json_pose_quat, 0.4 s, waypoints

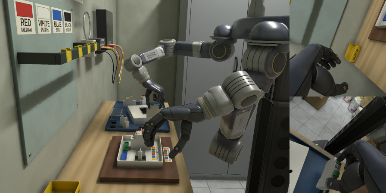R 400 -168 124, 1 0 -100, -100 3 -1, 25, tips 15 18 124, 15 71 125, 6 44 69, -10 40 61, -21 40 56. L 415 422 198, 42 27 -86, -84 48 -26, 46, tips 15 -16 124, 21 -77 125, 4 -78 125, -12 -78 122, -27 -80 109. Base. Camera 468 980 483, -1 -96 -26, -100 1 2
{"right": {"position": [0.400, -0.168, 0.124], "rotation": [0.003, -0.697, 0.717, -0.003], "gripper": 0.025, "thumb": [0.015, 0.018, 0.124], "index": [0.015, 0.071, 0.125], "middle": [0.006, 0.044, 0.069], "ring": [-0.010, 0.040, 0.061], "little": [-0.021, 0.040, 0.056]}, "left": {"position": [0.415, 0.422, 0.198], "rotation": [0.261, -0.510, 0.819, 0.003], "gripper": 0.046, "thumb": [0.015, -0.016, 0.124], "index": [0.021, -0.077, 0.125], "middle": [0.004, -0.078, 0.125], "ring": [-0.012, -0.078, 0.122], "little": [-0.027, -0.080, 0.109]}, "base": [0.000, 0.000, 0.000]}

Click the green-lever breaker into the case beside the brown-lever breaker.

{"right": {"position": [0.407, -0.132, 0.173], "rotation": [0.087, -0.559, 0.824, -0.032], "gripper": 0.011, "thumb": [0.016, 0.035, 0.121], "index": [0.017, 0.055, 0.122], "middle": [0.006, 0.044, 0.064], "ring": [-0.010, 0.041, 0.058], "little": [-0.021, 0.041, 0.053]}, "left": {"position": [0.415, 0.423, 0.197], "rotation": [0.259, -0.512, 0.819, 0.001], "gripper": 0.045, "index": [0.021, -0.077, 0.126], "middle": [0.004, -0.077, 0.125], "ring": [-0.012, -0.079, 0.122]}}
